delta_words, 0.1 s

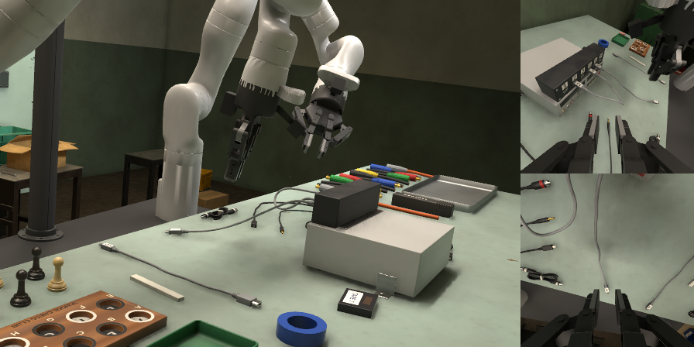R -21 198 1054, -20 98 3, -17 0 -99, 21. L 131 167 1223, -19 60 -78, -97 -25 4, 21. Camera 340, 2 19 98, 99 -11 0

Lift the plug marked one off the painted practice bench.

R left 32 down 16 away 5 tipaway 1 ccw 3 tipleft 4 L left 6 down 4 tipnear 7 cw 10 tipleft 2
